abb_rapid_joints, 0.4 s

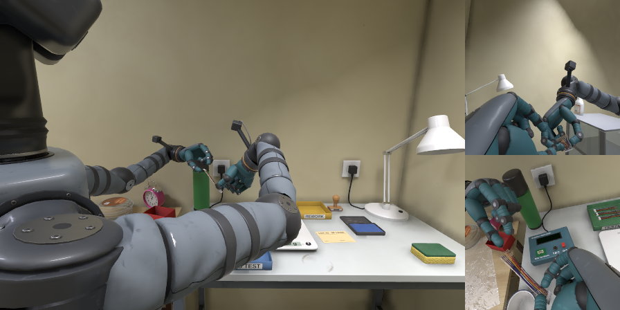R joints 79 6 -56 58 -88 78 -143, 487 120 228, -58 48 -65, 80 50 -33, 4, tips 18 33 107, 18 59 108, 6 45 64, -10 42 57, -21 41 52. L joints 64 32 -4 37 112 -105 -36, 508 214 284, -26 -85 -45, -59 51 -62, 14, tips 15 -26 124, 15 -67 126, 6 -44 74, -10 -40 66, -21 -39 60. Torso joints 641. Camera 54 -381 471, 69 70 -20, 71 -70 0
T_ROB_R: MoveAbsJ [79.5,5.5,-56.4,57.8,-88.1,78.0,-143.2], vmax, fine, tool0;
T_ROB_R: g_MoveTo 3.7;
T_ROB_R: Set_thumb [18.0,32.9,106.6];
T_ROB_R: Set_index [18.2,58.8,107.8];
T_ROB_R: Set_middle [6.2,44.5,64.3];
T_ROB_R: Set_ring [-9.9,42.5,57.3];
T_ROB_R: Set_little [-21.4,41.0,52.4];
T_ROB_L: MoveAbsJ [63.9,32.0,-3.6,37.5,111.6,-104.6,-36.1], vmax, fine, tool0;
T_ROB_L: g_MoveTo 13.9;
T_ROB_L: Set_thumb [14.9,-26.2,124.5];
T_ROB_L: Set_index [15.2,-66.6,125.6];
T_ROB_L: Set_middle [6.2,-43.7,74.3];
T_ROB_L: Set_ring [-9.7,-40.1,66.2];
T_ROB_L: Set_little [-21.5,-39.0,59.8];
Set_torso [641.0];

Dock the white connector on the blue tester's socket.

T_ROB_R: g_MoveTo 0.0;
T_ROB_R: Set_thumb [18.3,36.0,105.0];
T_ROB_R: Set_index [19.0,55.0,106.1];
T_ROB_R: Set_middle [6.2,44.6,64.3];
T_ROB_R: Set_ring [-10.1,41.9,57.6];
T_ROB_R: Set_little [-20.8,40.5,52.7];
T_ROB_L: MoveAbsJ [62.6,31.7,-3.1,39.4,112.0,-103.8,-35.6], vmax, fine, tool0;
T_ROB_L: Set_thumb [14.7,-25.8,124.1];
T_ROB_L: Set_index [14.9,-66.9,125.6];
T_ROB_L: Set_middle [6.1,-43.7,74.6];
T_ROB_L: Set_ring [-9.7,-40.2,66.2];
T_ROB_L: Set_little [-21.4,-39.0,59.9];
